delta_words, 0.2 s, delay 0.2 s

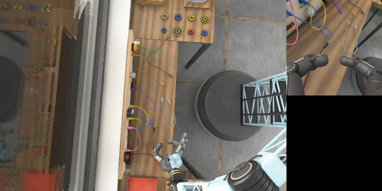R 128 1365 -147, -21 64 74, 93 -12 36, 24, tips 0 -25 158, 30 125 157, 0 22 160, -30 122 159. Base. Camera 1467, 1 100 9, 100 -1 0

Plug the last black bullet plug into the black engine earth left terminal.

R right 8 down 25 away 22 tipnear 2 cw 15t500500500i500500500m500500500r500503498 B500500500
